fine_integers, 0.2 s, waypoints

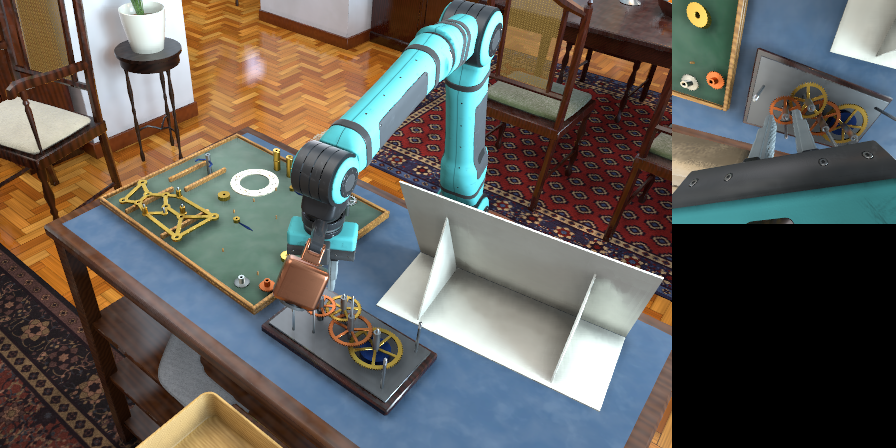R 790 25 107, 1 0 -100, -45 89 0, 24. Base. Camera 1415 454 820, -66 -43 -61, -56 83 3
79041,2535,10732,-7286,30499,-38,2372,0,0,0

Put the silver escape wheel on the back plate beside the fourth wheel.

74123,259,12814,-7309,30532,-7,2367,0,17,3
